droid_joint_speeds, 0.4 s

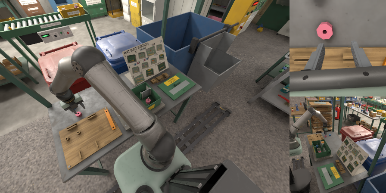R joints -13 46 19 90 -19 47 36, 556 258 67, 0 0 -100, 7 -100 0, 50. Torso joints 528. Base. Camera -7 108 722, 48 -34 -80, -58 -82 0

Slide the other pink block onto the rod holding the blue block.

[-0.11, 0.16, -0.01, -0.26, -0.03, 0.09, 0.00, 0.55, 0.000, 0.000, 0.000, 0.000]
